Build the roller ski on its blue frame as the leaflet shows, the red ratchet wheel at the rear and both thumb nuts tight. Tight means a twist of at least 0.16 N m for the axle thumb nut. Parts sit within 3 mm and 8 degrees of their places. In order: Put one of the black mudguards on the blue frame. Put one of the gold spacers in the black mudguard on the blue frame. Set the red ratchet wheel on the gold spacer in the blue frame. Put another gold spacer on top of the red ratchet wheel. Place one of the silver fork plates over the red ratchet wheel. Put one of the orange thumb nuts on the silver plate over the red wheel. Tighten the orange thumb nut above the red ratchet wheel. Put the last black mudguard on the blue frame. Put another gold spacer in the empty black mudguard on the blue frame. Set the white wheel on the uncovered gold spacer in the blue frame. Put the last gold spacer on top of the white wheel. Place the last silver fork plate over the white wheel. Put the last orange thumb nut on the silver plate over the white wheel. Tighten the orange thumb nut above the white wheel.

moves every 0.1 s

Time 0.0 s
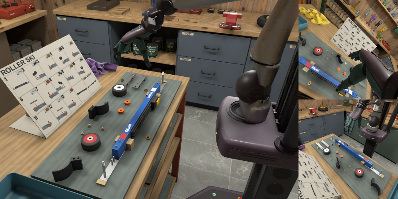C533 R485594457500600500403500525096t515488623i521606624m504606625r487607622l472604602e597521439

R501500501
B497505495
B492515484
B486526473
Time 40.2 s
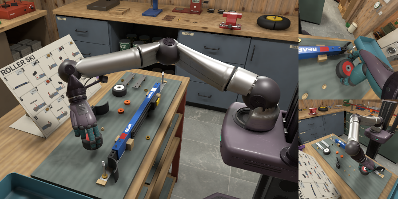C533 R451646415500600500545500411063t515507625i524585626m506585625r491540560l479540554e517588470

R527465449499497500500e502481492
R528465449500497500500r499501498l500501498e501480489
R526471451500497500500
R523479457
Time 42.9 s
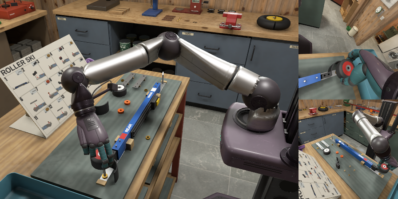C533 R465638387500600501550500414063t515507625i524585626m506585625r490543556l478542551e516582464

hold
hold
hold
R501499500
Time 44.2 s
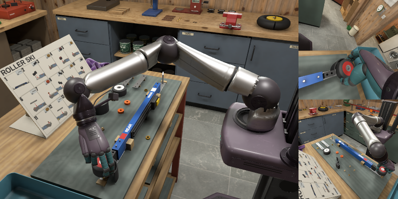C533 R465648387501600501550500414063t515507625i524585626m506585625r490543556l478542551e515585465

R501524501e497515502
R501516501e498512502
R501508501500500501500
hold
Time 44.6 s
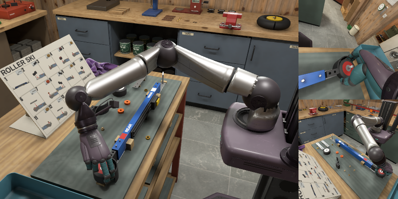C533 R465654387500600501550500414063t515507625i524585626m506585625r490543556l478542551e514589465

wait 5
Rt500509500i499496500m500495500
Rt500499500i500499500m500499500
Rt500498500i500502500m500502500
Rt500496500i500504500m500504500
Rt500496500i500504500m500504500
Rt500497500i500503500m500503500
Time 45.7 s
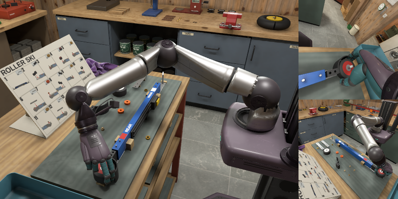C533 R465654387500600501550501414071t515503625i524589626m506590625r490543556l478542551e514590465

R502499500i500503500m500503500r500498502l500499501
Rr500498506l501498505
R502497500r500500505l500498504
R501495500r500499504l501498506
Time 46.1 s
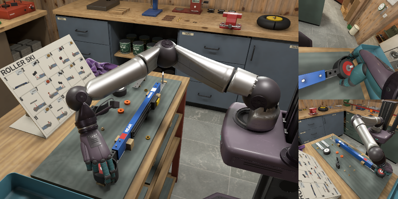C533 R465654387500600501550501414075t515502625i524591626m507592625r490541561l478540555e514589465

R501490500r500500502
R501485500r500500502l501500504
R501481501r500500502l500500502
R501481501r500500502
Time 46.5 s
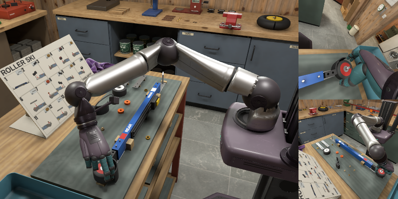C533 R465650387500600501550501414075t515502625i524591626m507592625r490541563l479539559e515587465

R501485501r500500502l500500501
Rr500500502
hold
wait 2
Rt500499500i499501500m500499500
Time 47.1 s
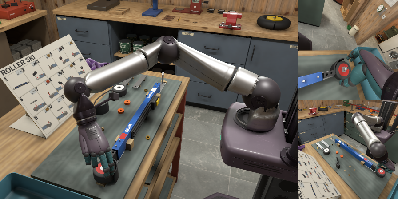C533 R465646387500600501550501414075t515502625i524591626m507592625r490541566l479539560e515586465

Rt500496500i498505500m499487497
Rt500492500i495509500m498465482
Rt500488499i494511499m499457463
Rt500490498i493509498m501467454
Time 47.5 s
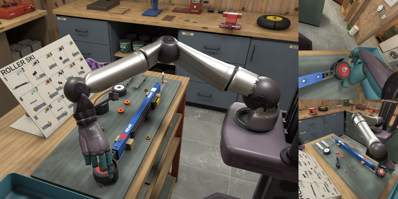C533 R465646387500600501550501414070t515492624i519603625m505552599r490541566l479539560e515586465

hold
hold
Rm500499495
Rt500499500
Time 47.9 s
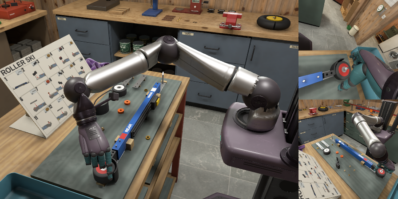C533 R465646387500600501550501414071t515488623i515605624m506544575r490541566l479539560e515586465

Rm500500499
hold
Rt500503501i500499501
R502494501t500512501i500488501
R502487501t500511501i500489501
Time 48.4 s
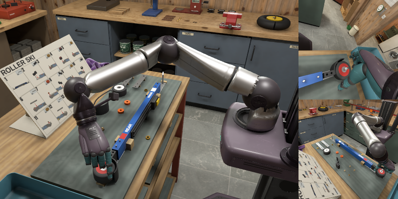C533 R465646387500600501550501414066t515491624i515601625m506544574r490541566l479539560e515585465

R503479507500501500500t500512500i500486496
R505474516500502500500t500509496i500487488
R508476532500505500500t500511490i501486483
R512484547500507500500t501513483i501489487e525490536
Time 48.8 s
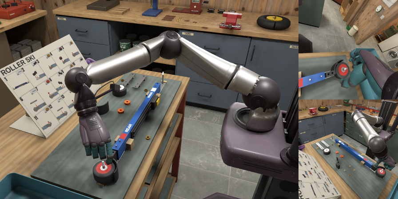C533 R465640390500600501549501413044t515505623i515583618m506544574r490541566l479539560e518581468

R514494560500509500500i501490494
R516501567500509500500t501511491i501490499
R517504569500510500500t501510497i501494500
R517504569500510500500t500506499i500499499
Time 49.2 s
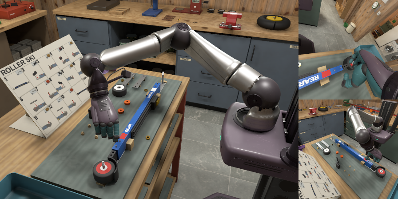C533 R470638412499600501539501408021t517520607i517569608m506544574r490541566l479539560e530579483

R517504569500510500500t500501499i501496498m500500499r500500499l500500499e541501539
R517504570500510500500t500500499i500498500m500500501r500499500l501500500
R517505570500510499500t500501500m500500501
R517505570500510499500t500504501m500500501r500500501
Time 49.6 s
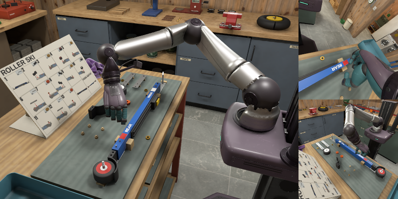C533 R475640435499600500528500404018t517523606i517567608m506544574r490540566l479539559e544579496

R517505569500510499500t500501500i500499499
R517505569500510500500t500503499i501496498m500500498r500501499l500500499e538504522
R516505569500510500500t500501499i500499499m500500499r499500500l499500500e537507520
R517505569500510500500t500503499i500497499m500500498r500500499l500500499e534508518
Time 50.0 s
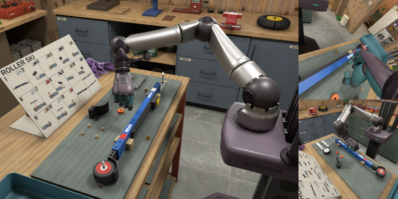C533 R480641455500600500518500402014t517526606i518566607m506544574r490540566l479539559e557580504

R517504569500510500500t500500501i499502501m500500501r500500501l500500501e531507515
R517504569501510500500e529506512
R517505569501510500500
R516505569501510500500
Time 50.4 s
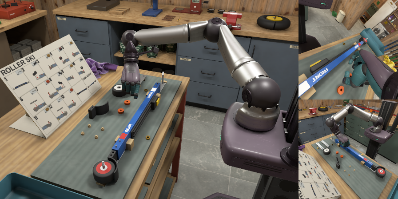C533 R486643481500600500505500400014t517526607i517567608m506544574r490540566l479539560e568582508

R516505569500510500500
R516504569500510500500
R516505567500510500500e510511506
R516506565501509500500e505514506
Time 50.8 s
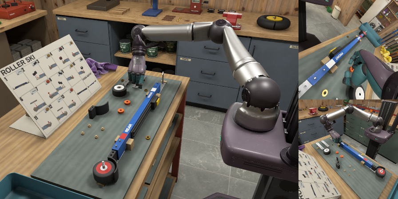C533 R490645504500600499493499400014t517526607i517567608m506544574r490540566l479539560e573584511

R514512557501508500500
R512521545501506499500
R507528529501504500500
R504532514
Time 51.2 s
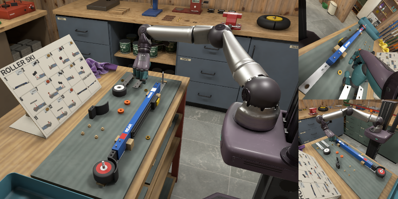C533 R494651521500600500486500401014t517526607i517567608m506544574r490540566l479539560e574590512

R502527504500501500500
R501519500
R501510499
hold
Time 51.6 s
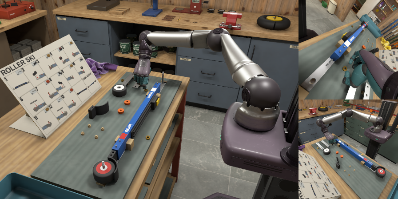C533 R495659522500600499485499401014t517526607i517567608m506544574r490540566l479539560e573594513

hold
hold
R500499499
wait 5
R501499498
R500499497
